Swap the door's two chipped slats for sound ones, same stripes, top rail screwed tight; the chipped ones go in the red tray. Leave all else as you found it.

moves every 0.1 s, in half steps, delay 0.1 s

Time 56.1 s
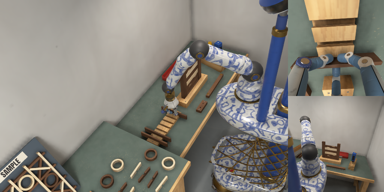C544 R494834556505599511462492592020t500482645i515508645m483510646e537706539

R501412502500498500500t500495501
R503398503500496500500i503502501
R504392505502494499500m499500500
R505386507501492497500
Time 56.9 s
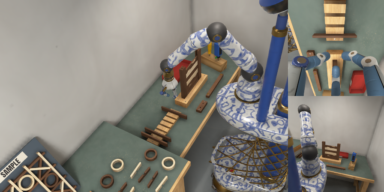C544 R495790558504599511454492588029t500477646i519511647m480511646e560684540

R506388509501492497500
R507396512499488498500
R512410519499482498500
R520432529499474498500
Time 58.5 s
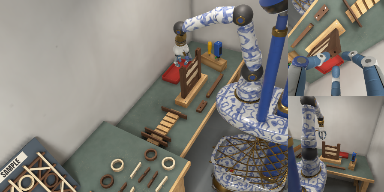C544 R516762587497600508402495519029t500477646i519511647m480511646e587674548

R532498543499462498500
R532500543499460498500
R533500545499460498500
R534502547500460500500
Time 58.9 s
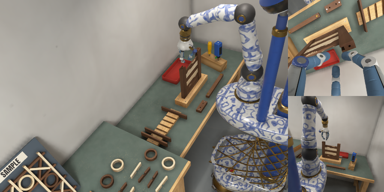C544 R522762596495600506400496491029t500477646i519511647m480511646e589673549

R532506543500462500500
R530520542499462498500
R526536539501466497500
R520556529499476498500
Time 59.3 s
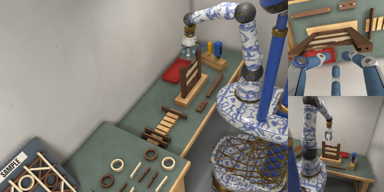C544 R529764605494600504407496464029t500477646i519511647m480511646e589674552

R512566514500488500500
R504562505
R500546500
R499524498
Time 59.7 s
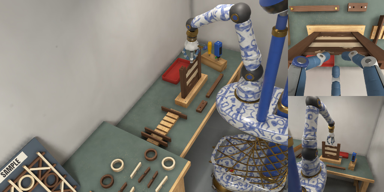C544 R531777608494600504410496457029t500477646i519511647m480511646e584675555

hold
hold
hold
R501516502
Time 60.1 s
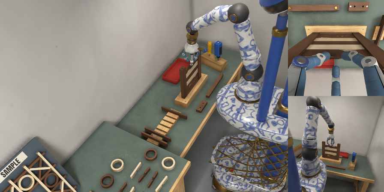C544 R531779608494600504410496457029t500477646i519511647m480511646e584676555

R501532502t500502500i499500500m501499500
R501538502t500503499i495498498m504498499
R500532500t500501500i499500500m501500500
R500518500t500502499i496498498m503499499
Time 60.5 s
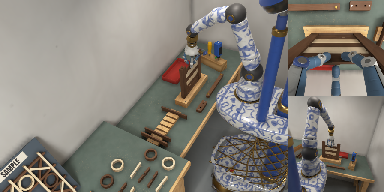C544 R531786608494600504410496457024t500479646i517510646m482510646e581677558

R500506500t500500501i501501501m499501501
hold
Rt500501501i500500501m501500501
Rt500505500i496498500m504498500
Ri496497500
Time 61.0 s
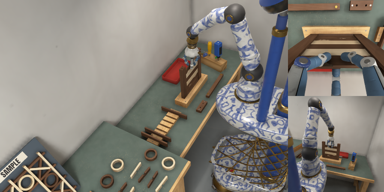C544 R531787608494600504410496457023t500481647i517510647m483510647e580677558

Rt500505500i496497500m504497500
Rt500505500i496497500m504497500
Rm502499500
Rt500503499i496498498m504497498
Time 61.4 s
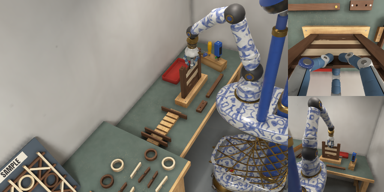C544 R531787608494600504410496457013t500486647i512507647m486508647e580677558

Rt500505497i493497496m509495495
Rt500506495i491496494m511493493
Rt500506496
Ri494499497m511493493
Ri495501499m510493494
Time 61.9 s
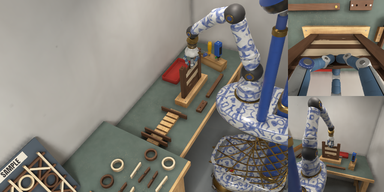C544 R531787608494600504410496457008t500489645i509503644m487508646e580677558

Ri496502499
R500496500
R500486500
R501476502
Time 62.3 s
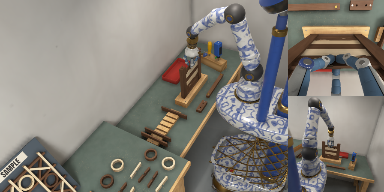C544 R531786608494600504410496457008t500489645i509503644m487508646e581677557

R500470500i495503499m511492494
R502474499i494498497m510494495
R500484500
hold
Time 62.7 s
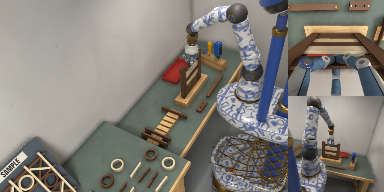C544 R531781608494600504410496457008t500489645i508503644m486508646e583676556

hold
hold
R499494498505498496500
R499490498509498494500
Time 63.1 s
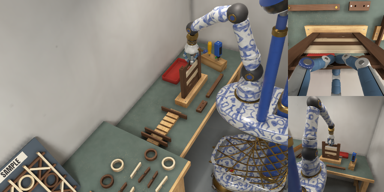C544 R531781608494600504410497457007t500489645i508502643m487508646e583676556

R500490500504500499500
R503494503494500502500
R501494504490500506500
R501492504491500506500
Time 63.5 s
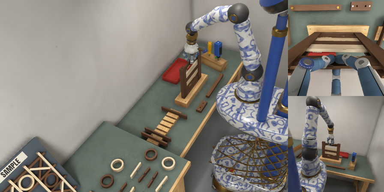C544 R531779608495600504410497456007t500489645i508502643m487509646e584676556

R501486502
R499482498500500500500
R499468498504500499500
R500454500
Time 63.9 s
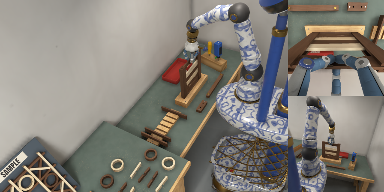C544 R531776608493600502410495457007t500489645i507501643m487508646e586675555

R500444500
R499440503501500497500
R495452515
R489470532
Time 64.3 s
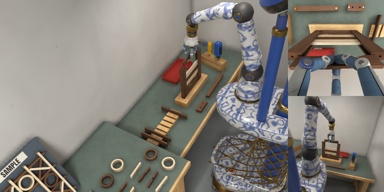C544 R531764609494600504410496457007t500489645i508501643m487509646e589674553

R481482559500498500500
R475488577500496500500
R470490592500496500500i495501498
R469492599500496500500m510493494
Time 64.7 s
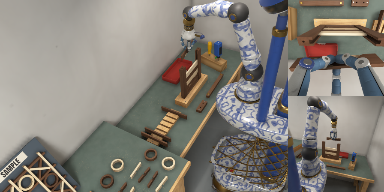C544 R527760622494600503411497455007t500489645i508501643m487509646e579678561

R470510596501496502500
R474534586503496501500i494501498
R480562568
R484584552m509493495e459542542
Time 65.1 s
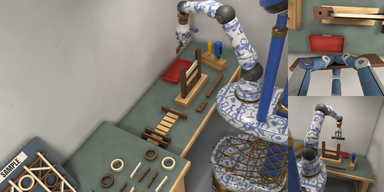C544 R521764641495600503412497452007t500489645i508501643m487509646e569687575

R487598542501498502500
R488604539
R490606539
R489606537503498501500
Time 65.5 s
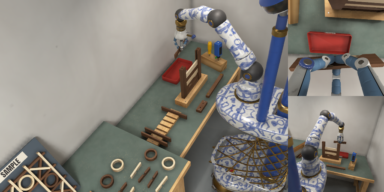C544 R518784650494600503413496452007t500489645i508501643m487509646e562698584

R490604534
R491594532
R495572524
R495548515
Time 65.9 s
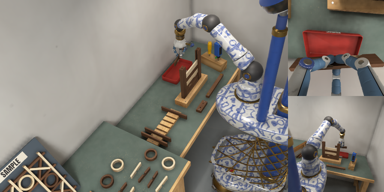C544 R516805657494600503413497451007t500489645i508501643m487509646e557709593

R497526508
hold
hold
hold
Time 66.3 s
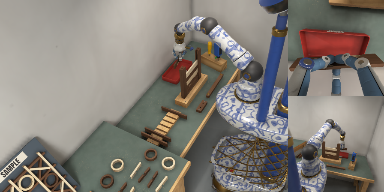C544 R515810659494600504413496451007t500489645i508501643m487509646e557711594

hold
R500516500500502500500
R501536502501506502500
R500560504501512504500
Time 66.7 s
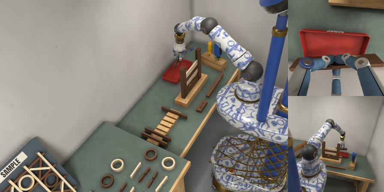C544 R515813659493600504412496452007t500489645i508501643m487509646e556713595

R500576504502516506500
R500586504502516506500e483544518
R500588504501512504500e483548518
R501576502501506502500e487544516
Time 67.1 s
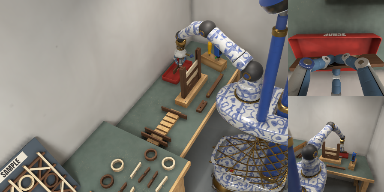C544 R515828660491599506408494461007t500489645i508501643m487509646e553722598

R502558499
R500538500i493502497m509492495
R500524500
R500512500
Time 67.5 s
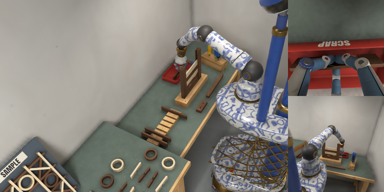C544 R515839660491599506407494463007t500489645i507501643m487508646e552727601

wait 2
Rt500503499i496501499m507494496
Rt500501500i498501500m503498499
Rt500499500i501500500m499500500
Rt500499500i501501500m499501500
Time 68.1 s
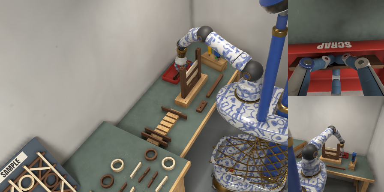C544 R515840660491599506407493463007t500489645i507501643m486508647e552728601

Rt500498500i502501500m499501500
Rt500497500i503502500m498501500
Rt500496500i503502500
hold
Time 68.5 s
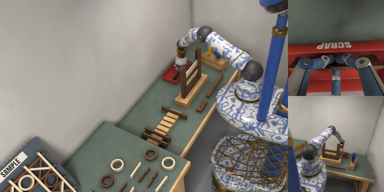C544 R515840660491599506407494463012t500486645i510502643m484510647e552728601

Rt500497500i504503501
Rt500497501i505505502
R500496500i505505503
R500480500t500497502i504504503
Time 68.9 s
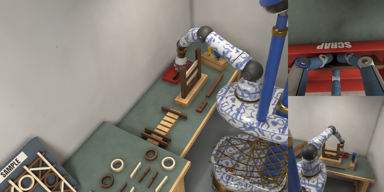C544 R515840660491599506407493463020t500482645i515507645m483510647e552728601

R500458500t500495501i505504502m498501500
R501434497
R500414496
R505400485i501502500m498501500
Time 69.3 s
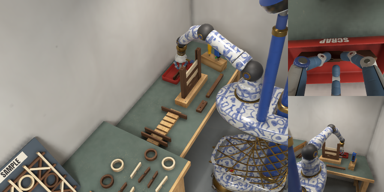C544 R515830660490599506407493463027t500478646i519510647m482511647e554719598

R508396477i501501500
R510394470
R510394466
R510396466499498498500e521440451
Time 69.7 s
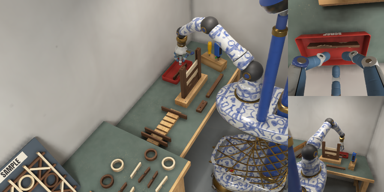C544 R516808655490599507407493463030t500477646i520511647m480512647e559703589

R509396468e521446451
R508396467497498499500
R509396468
R511396468499498496500
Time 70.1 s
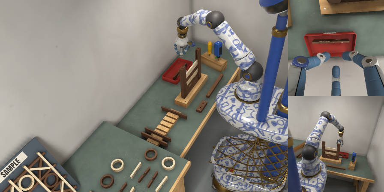C544 R518787648490599506408493461030t500477646i520511647m480512647e565692579

R511400463
R513410452
R520426438497498499500
R524452421497496497500
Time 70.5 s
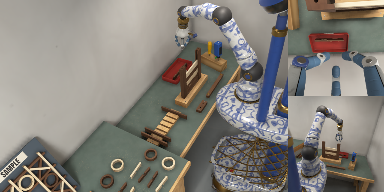C544 R522765637491599506408494460030t500477646i520511647m480512647e572683569

R528474409499496496500
R528490404499496496500
R529500406
R524516421497496497500
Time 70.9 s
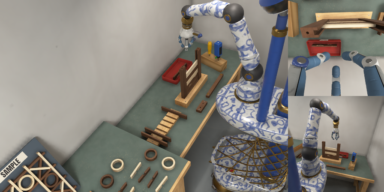C544 R528762618493600505409496458030t500477646i520511647m480512647e584676556

R519534434
R511554459
R508570477
R503582492
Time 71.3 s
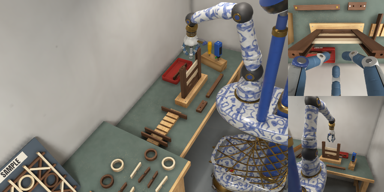C544 R531770608494600504410496457030t500477646i520511647m480512647e586675554

R501584497
R500570500
R500548500
R500524500
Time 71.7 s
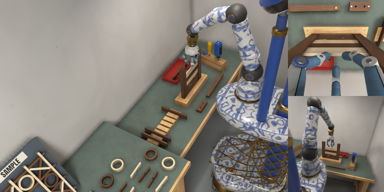C544 R531786608494600504410496457030t500477646i520511647m480512647e580677558

hold
hold
hold
R501514502i499500500m501499500
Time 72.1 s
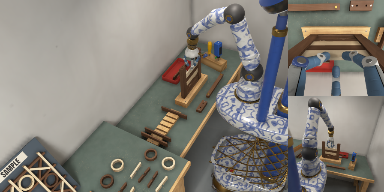C544 R531788608494600504410496457030t500477646i520511647m480512647e580677558

R499528503t500502500i498499500m502499500
R499532503t500503499i495498498m505497498
R500528500t500501500i499499500m501499500
R502518499
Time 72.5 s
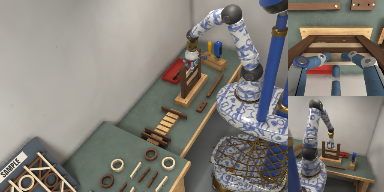C544 R531795608494600504410496457024t500479646i517510646m483510646e576679560

hold
hold
Rt500502500i498499500m503499500
Rt500504500i496498500m505498500
Rt500504500
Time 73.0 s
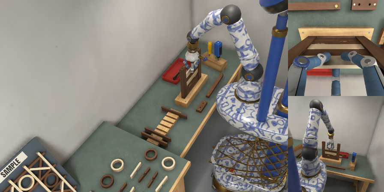C544 R531795608494600504410496457022t500480646i517509647m484510647e576679560

Rt500504500i496498500m505497500
Rt500504500i496498500m500499499
Rt500504500i496498500
Rt500501500i499499499m503498499
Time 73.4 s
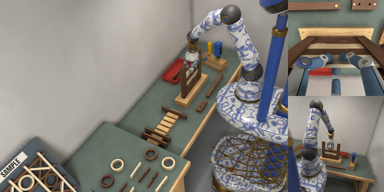C544 R531795608494600504410496457015t500485646i513507647m485508647e576679560

Rt500502498i495498497m508496497
Rt500502498i495497497m509495497
Rt500504498i494497497m509495496
hold
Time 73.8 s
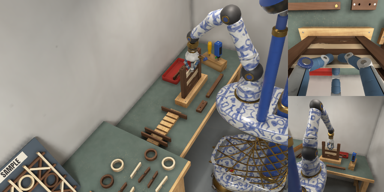C544 R531795608494600504410496457012t500486645i511505645m487507647e576679560

Ri495499498m509495496
Rt500504498m509494495
Ri496501498
R500496500
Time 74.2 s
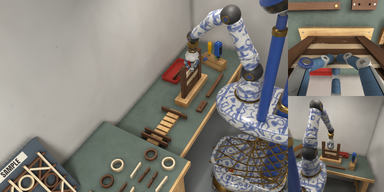C544 R531795608494600504410496457010t500487645i510504645m487507647e576679560

R500482500
R498464501
R500450500
R500446500i495501499m510493495
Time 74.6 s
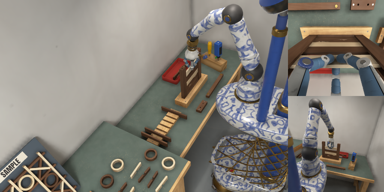C544 R531788608494600504410496457010t500487645i510504644m487507647e579677558

R501452502t500504498i494500498m511492494
R499460503t500505498i493500498m512491493
R500478500
R500492500
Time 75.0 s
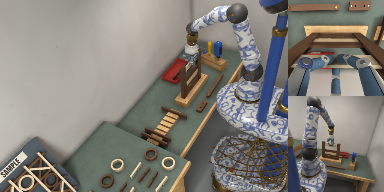C544 R531780608494600504410496457009t500487645i510504645m487507647e583676556

hold
hold
R499496498507498495500
R499492496510498492500
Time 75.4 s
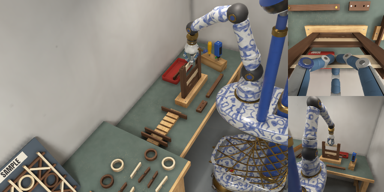C544 R531780608495600505410498456009t500488645i509504645m487507647e583676556

R497490497509500494500i493498496m512494494
R500490500
R503492503495500504500
R503494503490500506500
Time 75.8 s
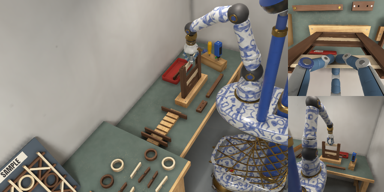C544 R531778608497600508410500456008t500488645i508502643m487507647e584675555

R501494504490500506500
R501492504491500506500
R500486500
R499482498500500500500
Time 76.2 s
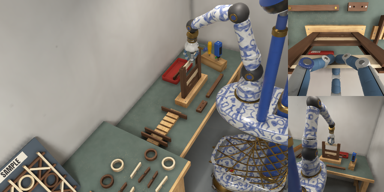C544 R531777608493600502410494457007t500488645i508502643m487508647e585675556

R499468498
R500454500502500499500
R500444500502500499500
R497442499502502499500
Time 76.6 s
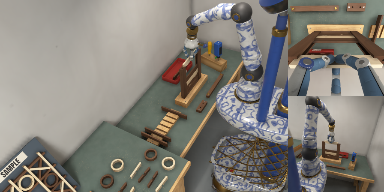C544 R531768608493600503410495457007t500488645i508502643m487508647e588674553

R491456489499508498500
R485472478499516498500
R477486469497526499500
R471492460496534500500
